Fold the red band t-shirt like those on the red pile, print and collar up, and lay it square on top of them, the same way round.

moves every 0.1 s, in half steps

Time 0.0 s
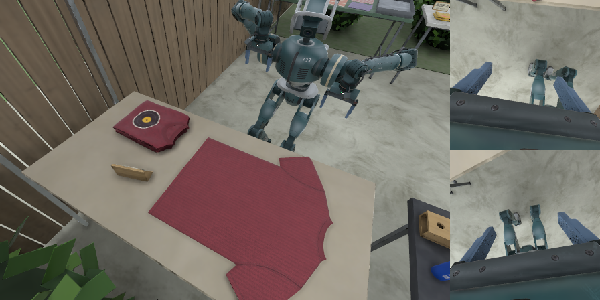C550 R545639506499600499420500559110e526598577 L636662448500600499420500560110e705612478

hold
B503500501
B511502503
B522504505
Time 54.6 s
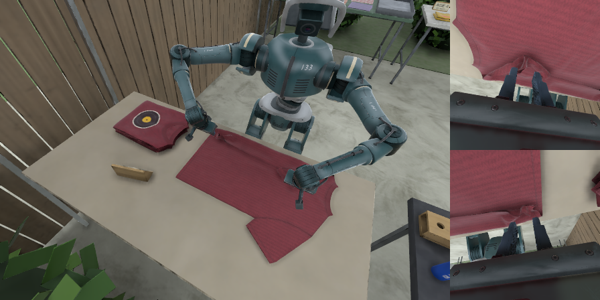C550 R488688436523588542412500547025e455615479 L580686362520590538412500547025e636624367

R532516535490500507486 L530508545496500503486e548496505
R536520537489500506500 L533512548494500504500e554496507
R537524539489500506491 L534514551494500504492e553498509
R541526545489500506500 L534514555496500505500e552498511
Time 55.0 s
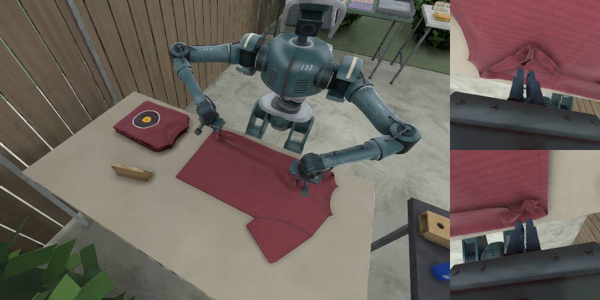C550 R496693444518592535412500547006e454616487 L587688372518592534412500547007e648624369

R544526547491500505494 L535516558496500503493e551500513
R544532547495502502500 L535520558495500502500
R540536543496502503500 L531526552496500503500
R526540530497500501500 L520532533
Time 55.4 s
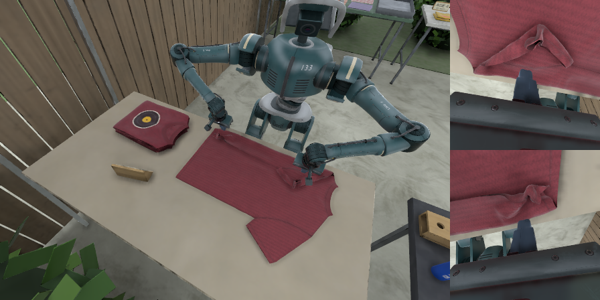C550 R505700454516594531412500547000e453619491 L594694384516594530412499547000e658625372

R509544513e502514492 L508538515500500500500
R501548503 L501544503
R498548499 L500546500
R492532498 L497532492
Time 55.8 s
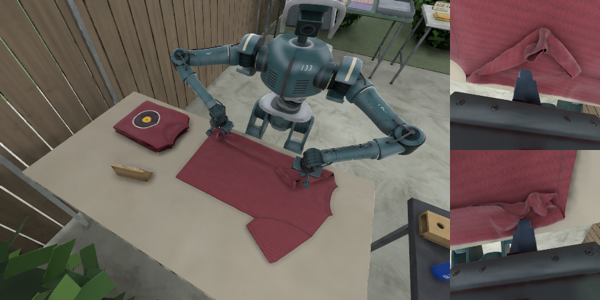C550 R505710455516594531412500547000e454623489 L594703385516594531412500547000e658629372

R483512494 L490512484
R476502489 L485502475
R473500487 L484500473
R469502486 L483502470
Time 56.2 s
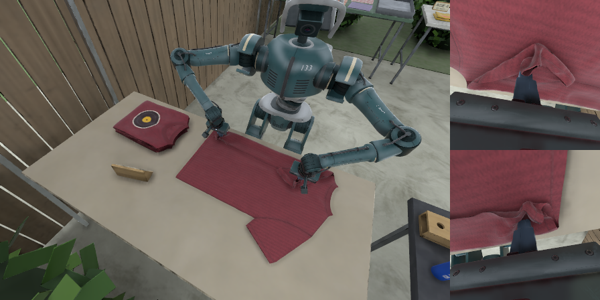C550 R500711452516594530412500547000e454623490 L591704380516594531412499547000e654630371

R467504487499500502500 L482502467
R465504486 L480506467
R460504486 L477510465e470498493
R458504485498500499500 L478516463497500501500
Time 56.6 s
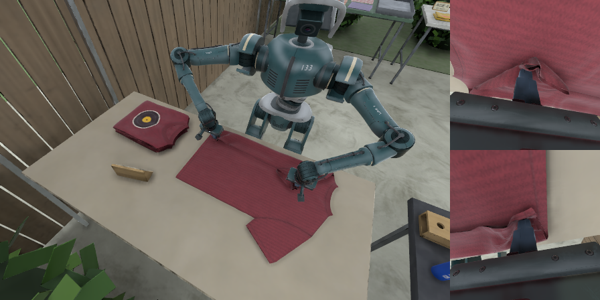C550 R492712449516594530412500547000e453623491 L586705372516594531412499547000e649630370

R460506486497500501500 L478522463
R463504485495500502500 L478528466497500501500
R464502483494500504500 L479526468495500502500
R466500482491500505500 L479518468491500505500
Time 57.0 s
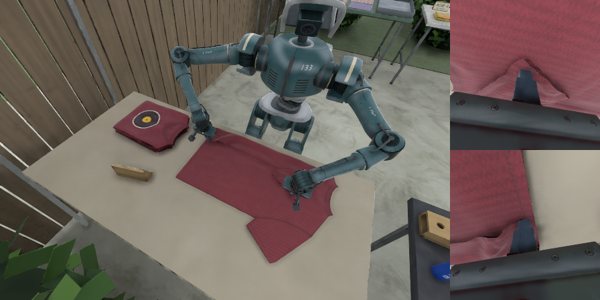C550 R483712446514595527412500547000e453623492 L582711365515595528412500547000e642633369

R471496482489500506500 L480508467489500506500
R475492482488500507500 L482502467488500507500
R481490480488500507500 L482498472486500507500
R485488480488500507500 L485496475486500507500
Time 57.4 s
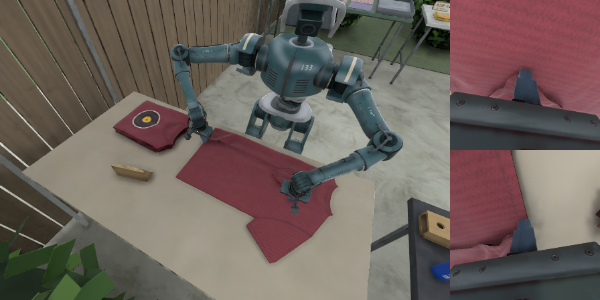C550 R479711442510598519412500547000e453622495 L578711359511597520412500547000e640633369

R487486481488500507500 L487492476488500507500
R489484482489500506500 L489488477488500507500
R491482482489500506500 L489484482489500506500
R494482484489500506500 L490482484489500506500
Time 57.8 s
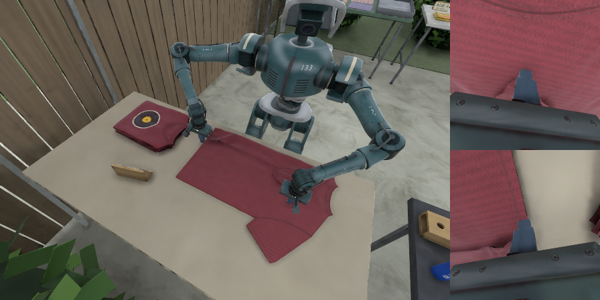C550 R476707438505600509412500547000e453620497 L575708353505599510412500547000e641632368

R496482485491500505500e500488504 L492480485489500506500e503494499
R498482486491500505500 L495480487491500505500e505482498
R500482487491500505500 L495480491491500505500
R499484488494500504500 L495480491491500505500
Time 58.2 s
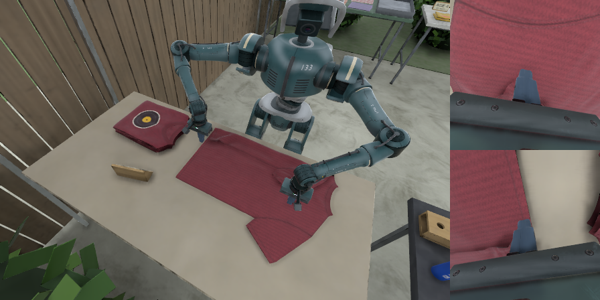C550 R475703435501600502412500547000e453619499 L574704351501600502412500547000e643628368

R500484491494500504500 L494482493494500504500
R501490494 L498488495496500503500
R500496496
hold
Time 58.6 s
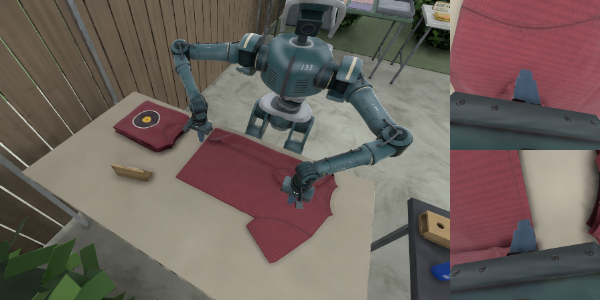C550 R476701433500600500412500547000e453618499 L573701350499600500412500547000e644627368

hold
R495498487500500500510 L493496488497500501510
R491498472500500500515 L484492473494500504516
R487498461 L478492463491500505500
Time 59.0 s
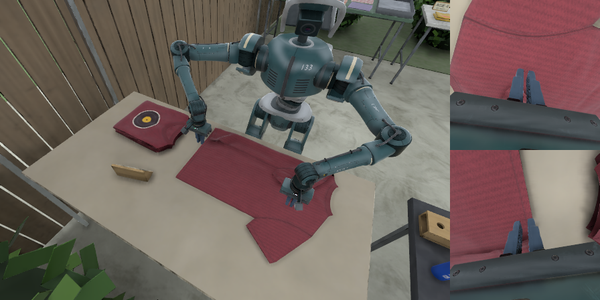C550 R474701429500600500412500547015e453618497 L571700346498600497412499547012e643627368

R485496456500500500515 L476492458489500504520
R483496450e504494453 L474492452489500506500
R483498446500500500516e506492450 L473494450486500507515
R481500441 L470496446486500507500
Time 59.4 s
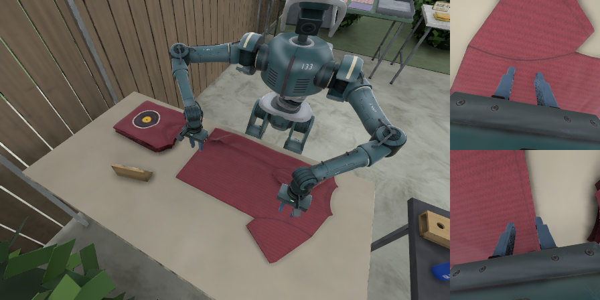C550 R470700418500600500412500547039e454617487 L565699336494599488412500547039e638626368

R478500439498500499515 L467498443486500507514
R478498439 L467498443485500508500
R478500439500502500500 L469500444485502508500
R476504438 L469502444483500508500
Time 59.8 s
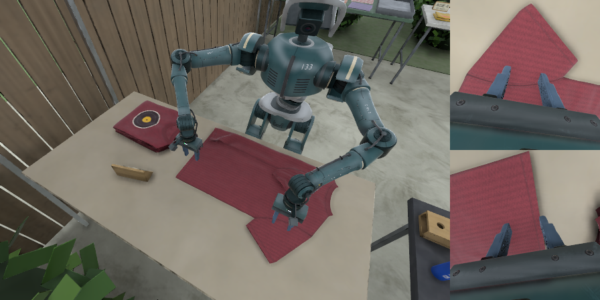C550 R466700406500600500412500548050e456618476 L559699325489597479412500547050e631628367

R478510439 L467506443483500508500
R478514443 L469512448486500507500e463508503
R479516446e525512447 L472516452488500507500
R481518451 L475516455488500507500
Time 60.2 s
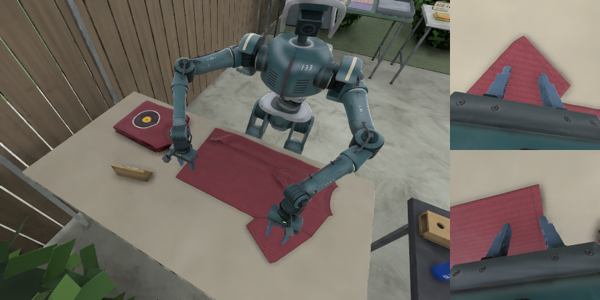C550 R461703394500600501412500548050e461622464 L552701313484594469412500547050e623631368

R481518456 L479518459489500506500
R484518464 L481518465489500506500
R488514470 L484514473491500505500
R492508483 L492508485
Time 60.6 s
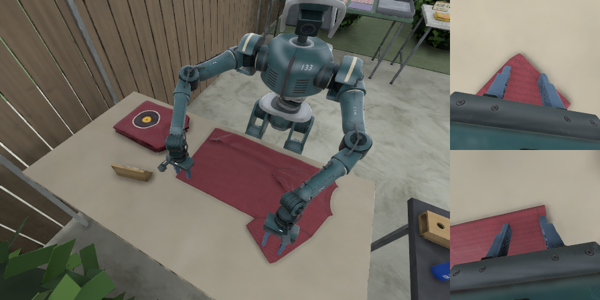C550 R457707385500600501412500548050e467626455 L548705305480590462412500547050e617635370

L498502495497500501500
R500500500
hold
hold
R499504502 L498504499
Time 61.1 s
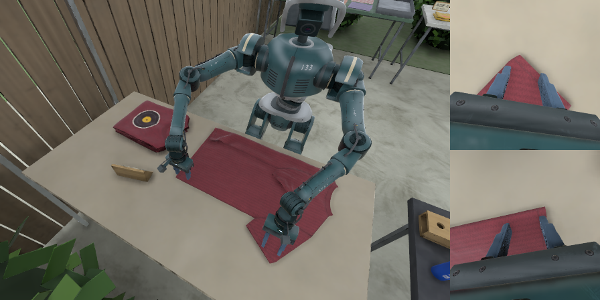C550 R457707385500600500412500548050e467626454 L548705305480590461412500547050e616635370

R497508501498500499497 L496508498
R497512501 L496510498
R499512502 L499510497
R499512502 L499510497
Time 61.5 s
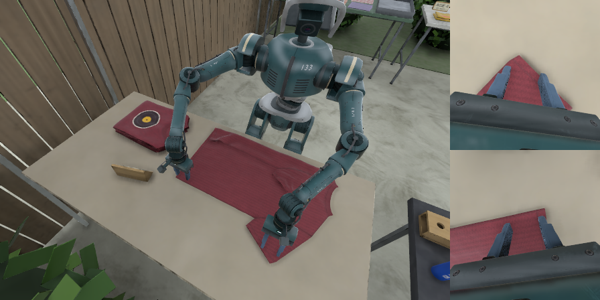C550 R457709385500600500412501548047e467627455 L547707304480590461412500547050e615636371

R499510502 L499510497500500500497
R499510502 L496510498
R497510501 L496510498
R496512503500498500500 L499510497
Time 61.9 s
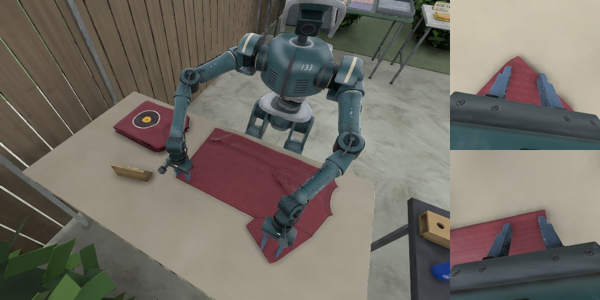C550 R456711385500600500412500548047e467629455 L547709304480590461412500547047e613638372

R499512502 L499510497
R499512502 L496510498
R499508502 L496508498
hold
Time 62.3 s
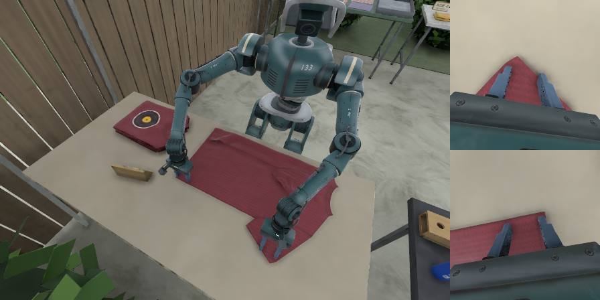C550 R456714386500600500412501547047e468630454 L546712303480590461412500547047e611639373

hold
R500500500
hold
R500502500 L500502500
R500504500 L500504500
R500506500 L500506500
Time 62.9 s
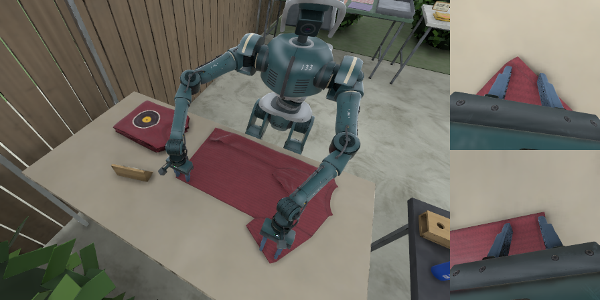C550 R456714386500600500412501547047e468630454 L546712303480590461412500547047e610640373

R500506500500500500497 L500506500500500500497
R500508500 L500508500500500500509
L500510500
hold
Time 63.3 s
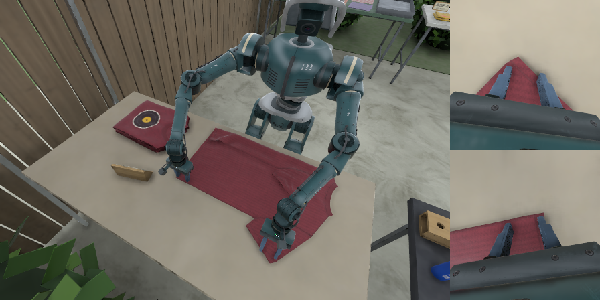C550 R456715386500600499412500547044e468631454 L546713303479590461412500547045e610640373

R500508500
hold
R500510500
hold
R502510501500500500503
hold
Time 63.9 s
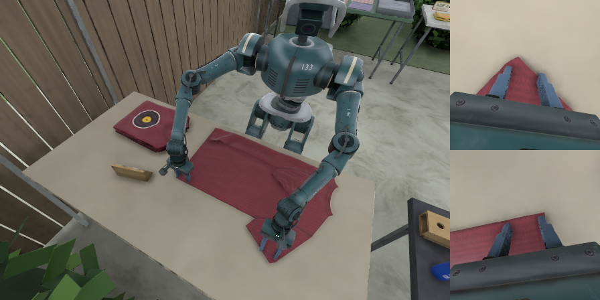C550 R456715386499600500412499547047e468631454 L546713303479590461412500547045e610640373

R499510502501500498497
hold
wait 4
R500508500499500497503
hold
